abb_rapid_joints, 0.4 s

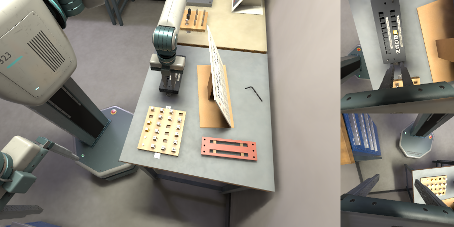R joints 101 57 -77 138 -69 101 -97, 393 -261 1074, 0 0 -100, 0 100 0, 128. L joints 87 55 -99 131 81 -83 2, 452 253 874, 0 0 -100, 97 26 0, 22. Torso joints 688. Base. Camera 701 -162 1540, -24 38 -89, 89 44 -5
T_ROB_R: MoveAbsJ [101.3,57.5,-76.6,138.0,-68.7,100.5,-96.7], vmax, fine, tool0;
T_ROB_R: g_MoveTo 128.0;
T_ROB_L: MoveAbsJ [86.5,54.7,-98.6,131.1,80.8,-82.9,2.2], vmax, fine, tool0;
T_ROB_L: g_MoveTo 21.9;
Set_torso [688.1];
Set_base [0.0,0.0,0.0];

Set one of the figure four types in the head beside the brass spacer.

T_ROB_R: MoveAbsJ [101.4,57.5,-76.5,138.0,-68.5,100.6,-96.7], vmax, fine, tool0;
T_ROB_L: MoveAbsJ [86.2,38.4,-97.8,126.1,81.4,-83.4,13.4], vmax, fine, tool0;
Set_torso [687.1];
Set_base [-0.1,0.0,0.0];
